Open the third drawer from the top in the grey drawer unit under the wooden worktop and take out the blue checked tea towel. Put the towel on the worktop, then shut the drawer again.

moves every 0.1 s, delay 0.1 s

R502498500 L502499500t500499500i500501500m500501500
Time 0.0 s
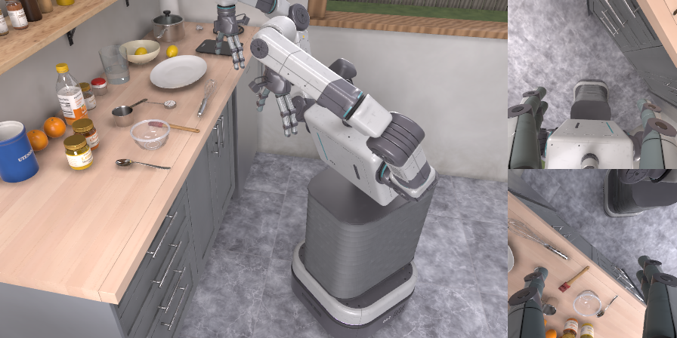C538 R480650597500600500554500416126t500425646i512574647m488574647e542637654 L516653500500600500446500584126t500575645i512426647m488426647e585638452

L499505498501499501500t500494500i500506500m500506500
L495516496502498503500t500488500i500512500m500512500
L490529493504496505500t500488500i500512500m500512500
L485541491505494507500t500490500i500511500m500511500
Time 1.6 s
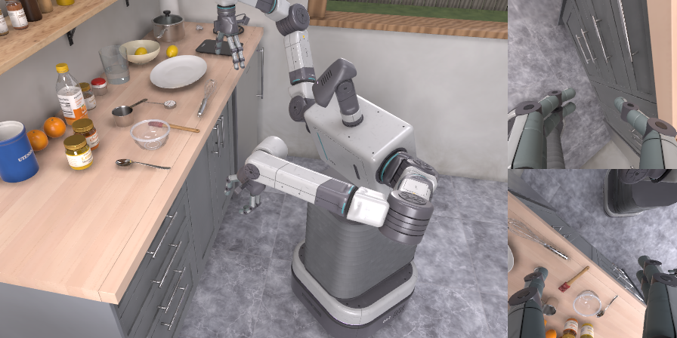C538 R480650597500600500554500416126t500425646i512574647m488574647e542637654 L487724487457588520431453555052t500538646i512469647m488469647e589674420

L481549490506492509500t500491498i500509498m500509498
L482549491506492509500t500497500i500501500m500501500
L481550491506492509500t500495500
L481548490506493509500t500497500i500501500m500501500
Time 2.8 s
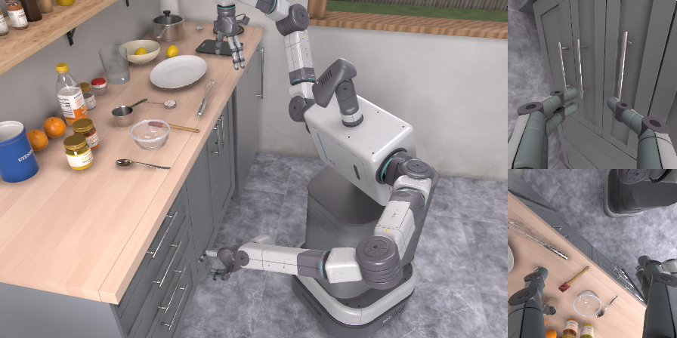C538 R480650597500600500554500416126t500425646i512574647m488574647e542637654 L459791475422559520444419516041t500530645i512471646m488471646e579712421

L476547498503495505500e484547520
L475546500502497504500e480540525
L477538502501498503500e478528526
L483527503e479516524
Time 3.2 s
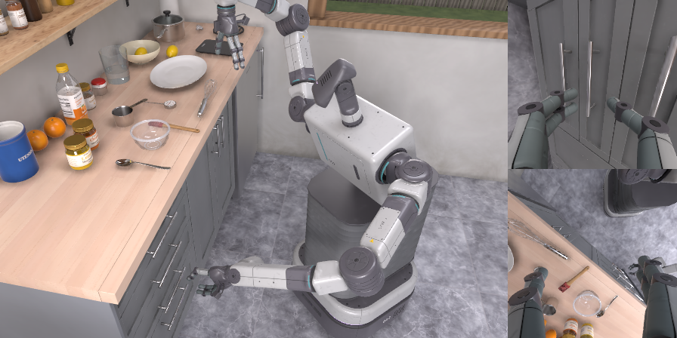C538 R480650597500600500554500416126t500425646i512574647m488574647e542637654 L449809476418554519447416512041t500530645i512471646m488471646e572729430

L489516502e485508517
Le492503509
L500500500
hold
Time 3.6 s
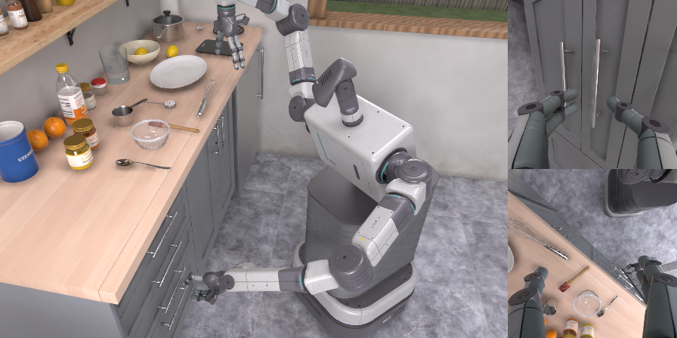C538 R480650597500600500554500416126t500425646i512574647m488574647e542637654 L446812476418554518447416512041t500530645i512471646m488471646e569731433

hold
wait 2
L503497501
hold
hold
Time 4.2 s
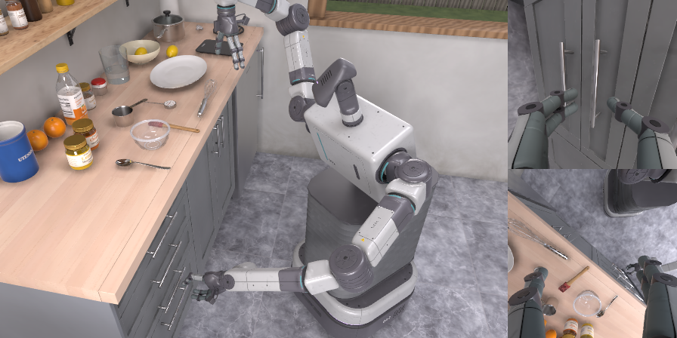C538 R480650597500600500554500416126t500425646i512574647m488574647e542637654 L447812476418554518447416512041t500530645i512471646m488471646e569731433

hold
L491504500t500497500i500503500m500503500
L479509499t500495500i500505500m500505500
L470513500500500500500
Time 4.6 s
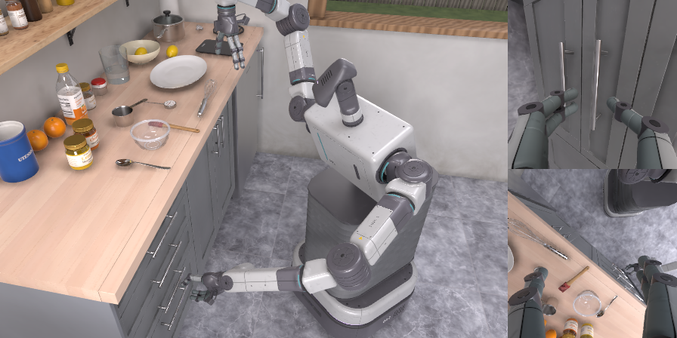C538 R481650597500600500554500416126t500425646i512574647m488574647e542637654 L442815476418554519447416512037t500528645i512473646m488473646e563729438

L467515500i500502500m500502500
L469512502t500490497i500508498m500508498
L477507503t500497500i500502500m500502500e473503553
L490504502t500493498i500506499m500506499
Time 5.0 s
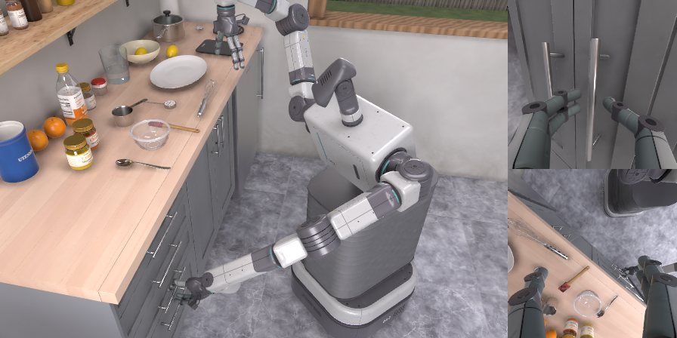C538 R480650597500600500554500416126t500425646i512574647m488574647e542637654 L428821477418554519447416512024t500520644i512479646m488479646e547725461

Lt500504502i500497501m500497501
Lt500504501
hold
hold
